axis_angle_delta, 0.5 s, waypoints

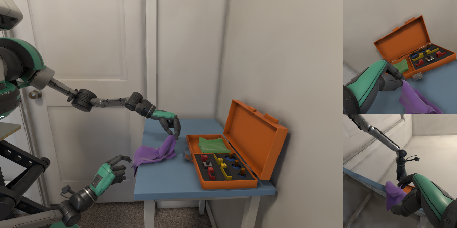R 490 -1 740, 74 62 -28, 22 17 96, 58, tips 15 11 125, 23 84 126, 6 84 126, -10 40 66, -21 39 59. L 692 64 841, 35 -20 -92, -94 -6 -34, 0, tips 15 -42 125, 24 -51 126, 6 -48 126, -10 -43 56, -22 -42 51. Base. Camera 581 -645 1175, 12 94 -31, 99 -12 3

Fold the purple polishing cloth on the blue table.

right position: 0.5 0.5 0.7; gripper: 6.5; thumb: 0.0 -0.4 0.0; index: 0.0 0.3 0.0; middle: 0.0 0.4 0.0; ring: 0.0 0.0 0.0; little: 0.0 0.0 0.0
left position: 0.0 0.0 0.0; thumb: 0.1 -1.4 -0.5; index: -0.2 0.7 -0.2; middle: -0.1 0.6 -0.3; ring: 0.0 0.0 0.0; little: 0.1 0.1 0.0
base: 0.0 0.0 0.0
